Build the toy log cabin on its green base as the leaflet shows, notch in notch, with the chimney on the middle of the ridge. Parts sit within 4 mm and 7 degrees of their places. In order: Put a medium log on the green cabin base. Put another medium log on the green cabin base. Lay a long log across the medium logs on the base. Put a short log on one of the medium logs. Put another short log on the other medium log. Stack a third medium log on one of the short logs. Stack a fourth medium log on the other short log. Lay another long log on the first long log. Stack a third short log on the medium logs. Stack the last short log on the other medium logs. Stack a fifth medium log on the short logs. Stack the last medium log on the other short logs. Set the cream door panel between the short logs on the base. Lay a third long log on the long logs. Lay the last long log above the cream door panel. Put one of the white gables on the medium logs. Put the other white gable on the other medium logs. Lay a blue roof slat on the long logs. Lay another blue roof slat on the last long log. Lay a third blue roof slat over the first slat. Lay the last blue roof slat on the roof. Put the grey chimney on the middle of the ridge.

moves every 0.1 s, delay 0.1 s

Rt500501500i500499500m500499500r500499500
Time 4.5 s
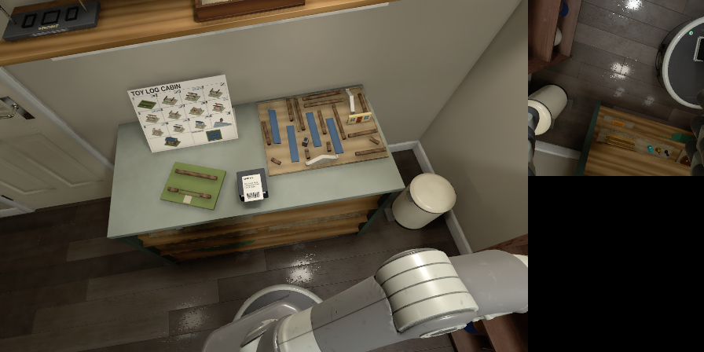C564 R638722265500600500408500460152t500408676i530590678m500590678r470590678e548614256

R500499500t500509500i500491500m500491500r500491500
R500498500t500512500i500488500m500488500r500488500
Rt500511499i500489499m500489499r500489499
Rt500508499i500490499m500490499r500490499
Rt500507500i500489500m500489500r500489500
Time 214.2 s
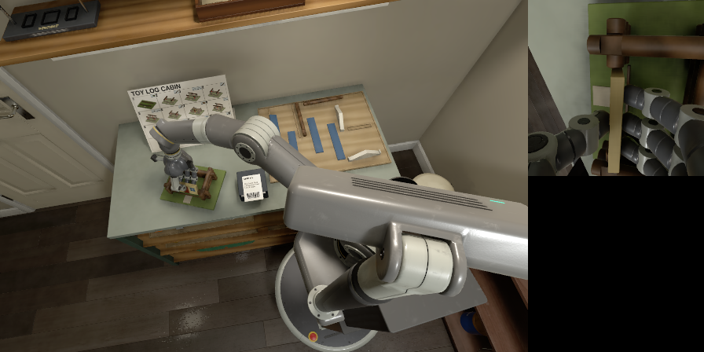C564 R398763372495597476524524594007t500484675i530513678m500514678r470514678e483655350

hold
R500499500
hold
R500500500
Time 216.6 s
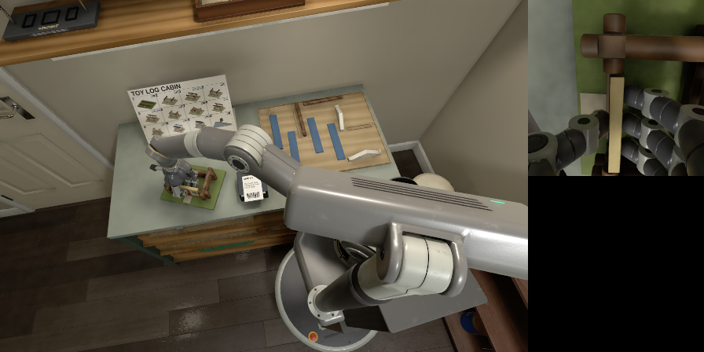C564 R398769371499600496524505597006t500484675i530513678m500513678r470514678e479653342

R499500497504500499500
hold
hold
hold
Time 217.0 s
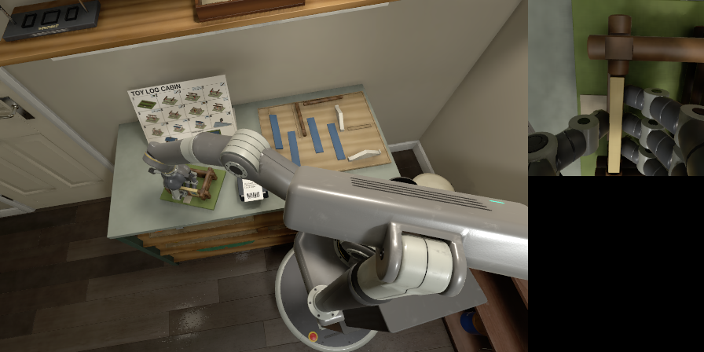C564 R397769370500600501524499597006t500484675i530513678m500513678r470514678e478652338

hold
Rt500510496i500492497m500493497r500493497
Rt500503499i500498499m500498499r500498499
Rt500499500i500501500m500501500r500501500
Rt500498500i500502500m500502500r500502500
Rt500497500i500503500m500503500r500503500
Rt500496500i500505500m500505500r500505500
Rt500492500i500509500m500508500r500507500
Rt500494500r500506500
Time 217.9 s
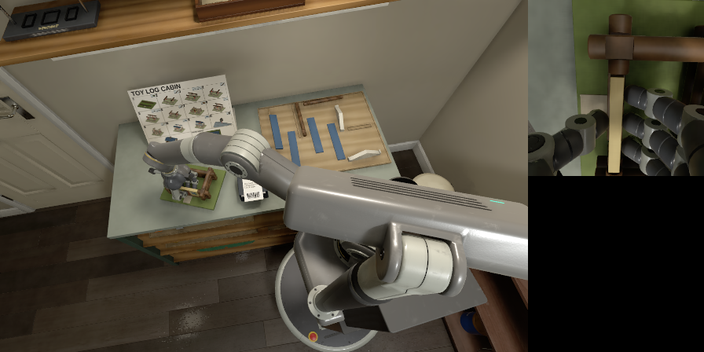C564 R397769370500600501524499597014t500480675i530517678m500517678r470518678e478652338

hold
hold
R501497500
R501488500
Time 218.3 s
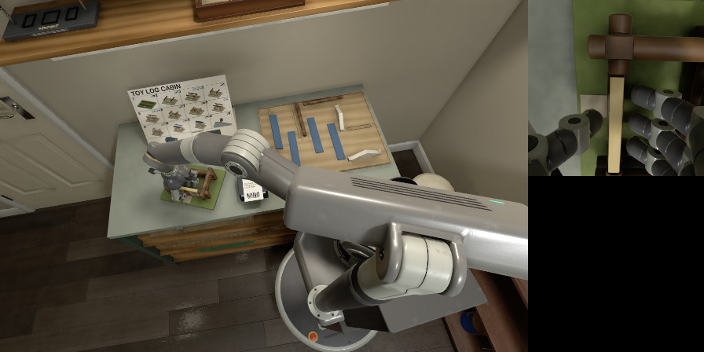C564 R397769370500600501524499597026t500474675i530524678m500524678r470523678e478652338

R500479500
R500474500
R500477500e506490501
R500487501
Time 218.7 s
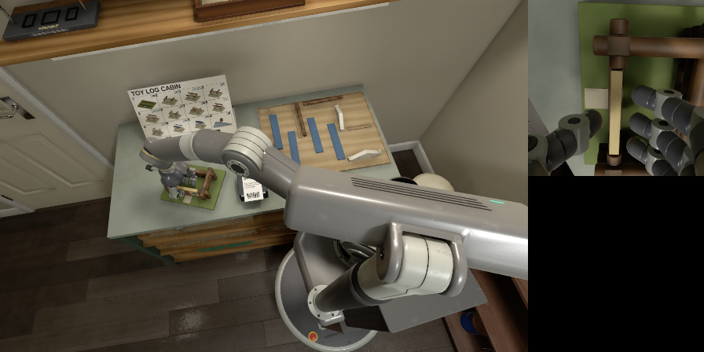C564 R397761369500600501524499597026t500474675i530524678m500524678r470524678e480647337

hold
hold
R500500499
hold
